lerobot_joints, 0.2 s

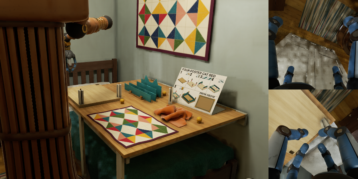R joints 33 96 -108 96 93 -71 43, 711 -133 211, 1 -1 -100, 95 32 0, 46, tips 0 -32 179, 33 0 179, 0 33 179, -33 0 179. L joints -42 47 84 95 -47 -98 43, 664 328 40, 0 0 -100, 0 -100 0, 195, tips 0 110 179, 110 0 179, 0 -110 179, -110 0 179. Torso joints 432. Base. Camera -1393 -290 645, 94 -20 -29, -20 -98 2
{"right_j1.pos": 33.2, "right_j2.pos": 95.8, "right_j3.pos": -108.3, "right_j4.pos": 95.6, "right_j5.pos": 93.3, "right_j6.pos": -71.4, "right_j7.pos": 42.7, "right_grip.pos": 23, "right_thumb_x.pos": 0.0, "right_thumb_y.pos": -32.4, "right_thumb_z.pos": 178.6, "right_index_x.pos": 32.5, "right_index_y.pos": 0.4, "right_index_z.pos": 179.0, "right_middle_x.pos": -0.3, "right_middle_y.pos": 33.0, "right_middle_z.pos": 178.7, "right_ring_x.pos": -32.5, "right_ring_y.pos": 0.2, "right_ring_z.pos": 178.9, "left_j1.pos": -42.2, "left_j2.pos": 47.4, "left_j3.pos": 83.5, "left_j4.pos": 94.8, "left_j5.pos": -47.4, "left_j6.pos": -97.8, "left_j7.pos": 43.1, "left_grip.pos": 100, "left_thumb_x.pos": 0.0, "left_thumb_y.pos": 109.7, "left_thumb_z.pos": 178.8, "left_index_x.pos": 109.8, "left_index_y.pos": 0.0, "left_index_z.pos": 178.8, "left_middle_x.pos": 0.0, "left_middle_y.pos": -109.8, "left_middle_z.pos": 178.8, "left_ring_x.pos": -109.8, "left_ring_y.pos": 0.0, "left_ring_z.pos": 178.8, "t1.pos": 432.2, "forward.pos": 0.0, "left.pos": 0.0, "turn_left.pos": 0.0}

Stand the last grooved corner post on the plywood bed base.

{"right_j1.pos": 39.0, "right_j2.pos": 96.9, "right_j3.pos": -108.8, "right_j4.pos": 100.6, "right_j5.pos": 93.3, "right_j6.pos": -70.6, "right_j7.pos": 43.5, "right_grip.pos": 24, "right_thumb_x.pos": 0.0, "right_thumb_y.pos": -32.5, "right_thumb_z.pos": 178.6, "right_index_x.pos": 32.4, "right_index_y.pos": 0.4, "right_index_z.pos": 179.0, "right_middle_x.pos": -0.3, "right_middle_y.pos": 32.9, "right_middle_z.pos": 178.7, "right_ring_x.pos": -32.4, "right_ring_y.pos": 0.2, "right_ring_z.pos": 178.9, "left_j1.pos": -42.2, "left_j2.pos": 47.4, "left_j3.pos": 83.5, "left_j4.pos": 94.8, "left_j5.pos": -47.4, "left_j6.pos": -97.8, "left_j7.pos": 43.1, "left_grip.pos": 100, "left_thumb_x.pos": 0.0, "left_thumb_y.pos": 109.7, "left_thumb_z.pos": 178.8, "left_index_x.pos": 109.8, "left_index_y.pos": 0.0, "left_index_z.pos": 178.8, "left_middle_x.pos": 0.0, "left_middle_y.pos": -109.8, "left_middle_z.pos": 178.8, "left_ring_x.pos": -109.8, "left_ring_y.pos": 0.0, "left_ring_z.pos": 178.8, "t1.pos": 431.1, "forward.pos": -0.1, "left.pos": 0.0, "turn_left.pos": 0.0}
